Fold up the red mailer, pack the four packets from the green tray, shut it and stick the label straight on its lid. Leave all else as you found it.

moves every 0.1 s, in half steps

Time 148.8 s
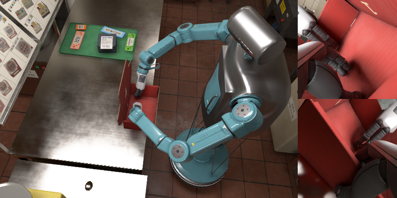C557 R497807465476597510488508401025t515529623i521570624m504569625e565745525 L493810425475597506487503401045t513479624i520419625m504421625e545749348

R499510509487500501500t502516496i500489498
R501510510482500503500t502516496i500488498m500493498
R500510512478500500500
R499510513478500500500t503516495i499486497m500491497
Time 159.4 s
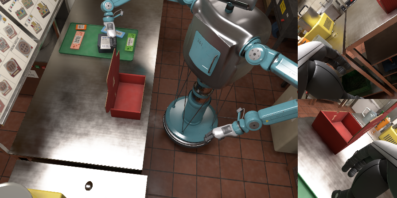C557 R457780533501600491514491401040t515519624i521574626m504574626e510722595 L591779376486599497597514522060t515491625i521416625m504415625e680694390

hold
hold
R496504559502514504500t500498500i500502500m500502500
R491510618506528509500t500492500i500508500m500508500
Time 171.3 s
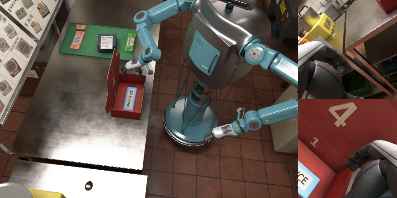C557 R489783480500600508401499510073t515503624i521590625m504591626e503741545 L591779376486599497597514522060t515491625i521416625m504415625e680694390

R521502642514502497500e490472617
R514500642511502498500e491450618
R507500642511502498500e504446624
R493504641e524450634
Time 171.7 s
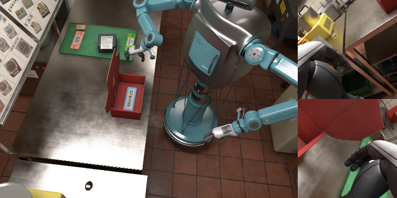C557 R492783510501599515401499511073t515503624i521590625m504591626e501733571 L591779376486599497597514522060t515491625i521416625m504415625e680694390

R480506639504500498500e544444639
R472506641
R467504640
R467504638
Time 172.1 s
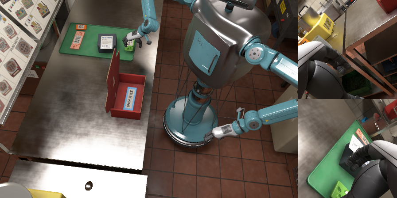C557 R487784539502599517401500511073t515503624i521590625m504591626e513719600 L591779376486599497597514522060t515491625i521416625m504415625e680694390

R465502637
R464502638
R467504633
R480502587
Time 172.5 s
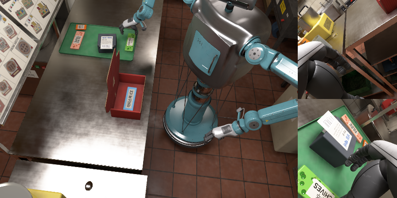C557 R480785568502599517401500511073t515503624i521590625m504591626e530701616 L591779376486599497597514522060t515491625i521416625m504415625e680694390

R491498532
R498500503
hold
hold
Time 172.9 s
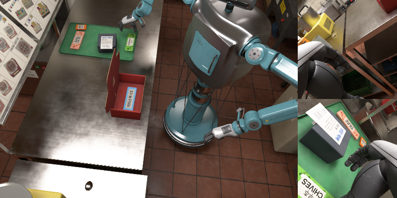C557 R478785572502599517401500511073t515503624i521590625m504591626e533699617 L591779376486599497597514522060t515491625i521416625m504415625e680694390

R500542500490500512500t500501500
R500580500478500524500
R506588499476498523500
R506572499483498515500
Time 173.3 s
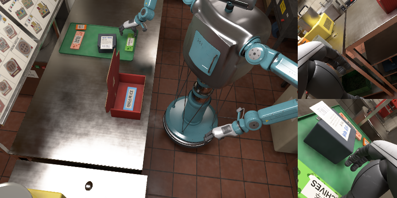C557 R478797572490599505401489511072t515503624i521590625m504591626e530703616 L591779376486599497597514522060t515491625i521416625m504415625e680694390

R503554499492498509500
R498538499
R491520499
R485506502
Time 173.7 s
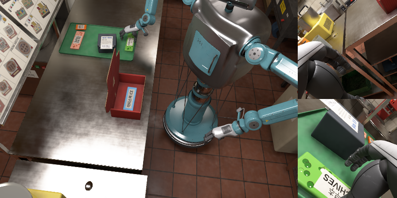C557 R478806572486599502402486511073t515502624i521590625m504591626e527708614 L591779376486599497597514522060t515491625i521416625m504415625e680694390

R482502503
R482502503
R482502503
R483502501499500497500t501502501
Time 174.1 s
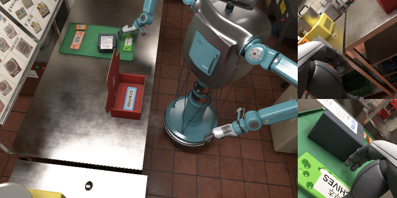C557 R474806572486599502402486511073t515502624i521590625m504591626e527708613 L591779376486599497597514522060t515491625i521416625m504415625e680694390

R498500499499500487500
R511500498498500477500
R512510496498500480500t501502500
R507520497499500490500t500500499
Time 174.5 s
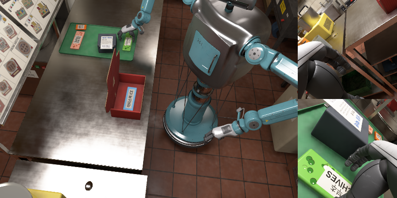C557 R476807572499600500401499511071t515504625i521590625m504591626e527707613 L591779376486599497597514522060t515491625i521416625m504415625e680694390

R503518499
Rt500499500
hold
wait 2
Rt500502500i500497500m500497500
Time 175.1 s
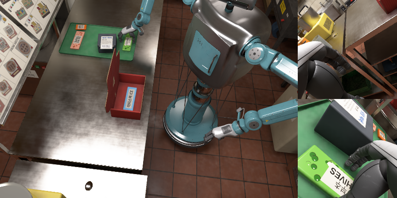C557 R476809572500600500401500511072t515504625i521590625m504591626e526708613 L591779376486599497597514522060t515491625i521416625m504415625e680694390

Rt500504500i500494500m500495500
hold
Rt500504500i500494500m500495500
Rt500504500i500495500m500495500
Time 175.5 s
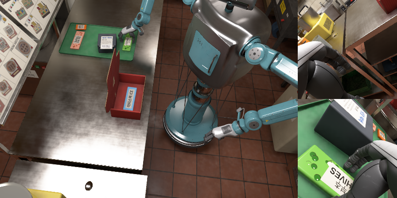C557 R476809572500600500401500511062t515508625i521583625m504585626e526708613 L591779376486599497597514522060t515491625i521416625m504415625e680694390

Rt500504500i500495500m500495500
Rt500504500i500495500m500495500
Rt500504500i500495500m500494500
Rt500499500i500499500m500494500
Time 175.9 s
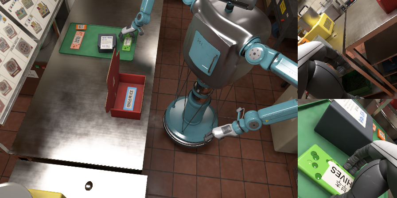C557 R476809572500600500401500511053t515510625i521579625m504579626e526708613 L591779376486599497597514522060t515491625i521416625m504415625e680694390

Ri500501500m500494500
Rt500505500i500498500m500499499
Rt500512499i500494499m500499499
R500498500t500517499i499491499m500498499
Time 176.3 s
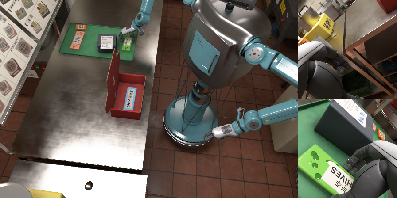C557 R476809572500600500401500511052t515511624i521578625m504579625e526708613 L591779376486599497597514522060t515491625i521416625m504415625e680694390

R500484500t500514499
R500466500t501514499i499490499m500494499
R500454500i500490499
R500452500
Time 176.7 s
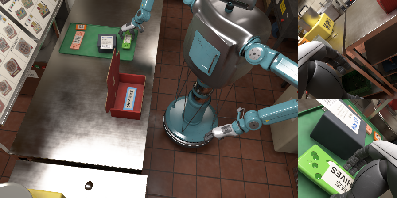C557 R476802572500600500401500511051t515512625i521578625m504578626e529705614 L591779376486599497597514522060t515491625i521416625m504415625e680694390

R501468498
hold
hold
hold
R504450493e525480513
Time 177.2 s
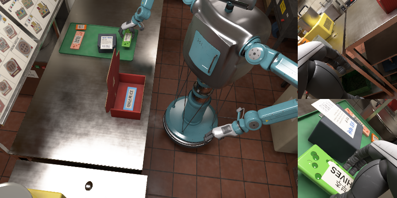C557 R476799572500600500401500511051t515512625i521578625m504578626e530703615 L591779376486599497597514522060t515491625i521416625m504415625e680694390

R508406479
R519414448
R527452417
R528482392
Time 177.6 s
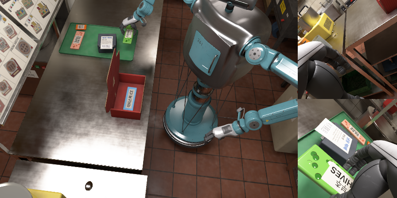C557 R480784561500600500401500511051t515512625i521578625m504578626e533700617 L591779376486599497597514522060t515491625i521416625m504415625e680694390

R531496380
R536500373
R536500373
R533500374
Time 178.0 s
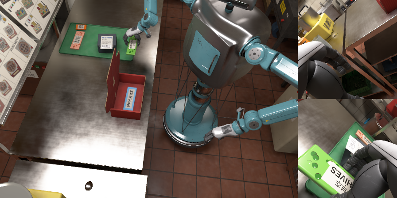C557 R487783535500600500401500511051t515512625i521578625m504578626e516716604 L591779376486599497597514522060t515491625i521416625m504415625e680694390

R532500376e428578386
R526500374e439566373
R517502373e452556367
R502502371e465546369
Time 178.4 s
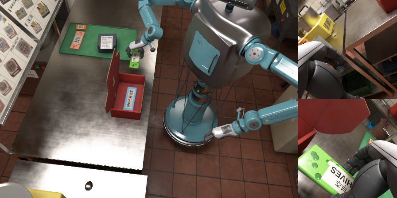C557 R492783509500600500401500511051t515512625i521578625m504578626e503731578 L591779376486599497597514522060t515491625i521416625m504415625e680694390

R489502372e476534371
R483502371e485522374
R483502371e495512378
R483502371497498501500e505504380
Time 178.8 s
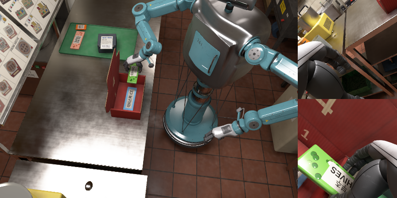C557 R489784482500600501401500511051t515512625i521578625m504578626e500736550 L591779376486599497597514522060t515491625i521416625m504415625e680694390

R482504375t500514498m501495499e514500385
R484520388e521504397
R486542406e527510413
R489578436e533526441
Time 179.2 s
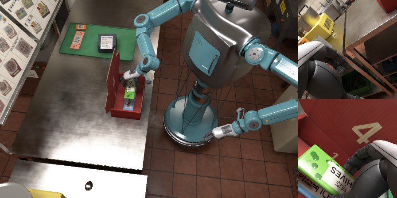C557 R486788458500600501401500511051t515512624i521577625m504578626e504737528 L591779376486599497597514522060t515491625i521416625m504415625e680694390

R492604464e534538465
R496592488
R498558499
R499526502
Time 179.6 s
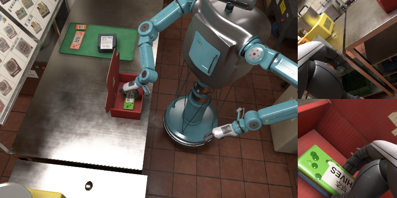C557 R485805453500600500401500511051t515511624i521577625m504578626e510744523 L591779376486599497597514522060t515491625i521416625m504415625e680694390

hold
R499502502
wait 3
Rt501507500i500496500m500497500
Rt500499500i500499500m500499500
Ri500501500m500501500
Rt500499500i500502500m500502500
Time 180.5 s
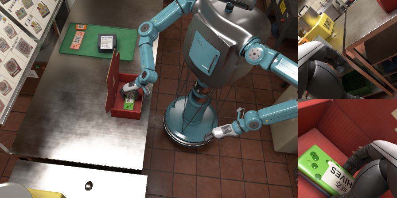C557 R485806453500600500401500510054t515509624i521578625m504579626e510744523 L591779376486599497597514522060t515491625i521416625m504415625e680694390

Rt500499500i500503500m500503500
Rt500498500i500503500m500503500
Rt500495500i500506500m500506500
Rt500498500
hold
